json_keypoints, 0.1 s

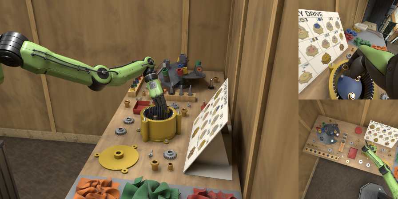R 337 -710 148, 2 -37 -93, -99 -12 3, 5, tips 16 32 124, 16 59 126, 7 46 63, -10 43 56. Base. Camera -887 -809 782, 89 13 -44, 13 -99 -2
{"arm": {"points": [334.2, -664.7, 259.4, 349.2, -708.0, 147.8, 324.2, -711.1, 148.5], "thumb": [15.6, 32.4, 124.4], "index": [16.0, 59.5, 126.0], "middle": [6.7, 45.5, 63.1], "ring": [-9.9, 43.0, 55.7]}, "base": [0.0, 0.0, 0.000]}

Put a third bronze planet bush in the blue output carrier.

{"arm": {"points": [332.4, -667.7, 234.0, 347.8, -711.5, 122.9, 328.0, -714.0, 122.9], "thumb": [17.0, 43.4, 121.4], "index": [17.5, 48.7, 122.7], "middle": [6.6, 44.7, 63.7], "ring": [-9.9, 43.0, 55.6]}}
